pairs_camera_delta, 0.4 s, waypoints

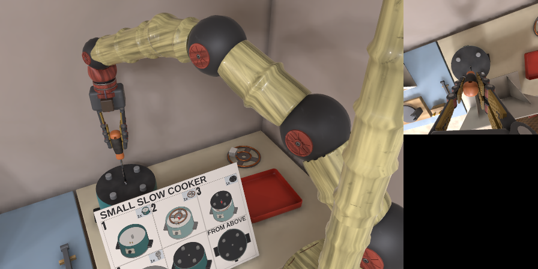R -257 19 1118, 4 83 56, 99 -12 11, 31. Base. Camera 976, -4 -80 -59

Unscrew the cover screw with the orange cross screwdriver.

position x=+66 y=-32 z=-11 rotation rx=+5.2 ry=+6.6 rz=+5.5 grip=-9 | base forward=+0 left=+0 turn_left=+0.0
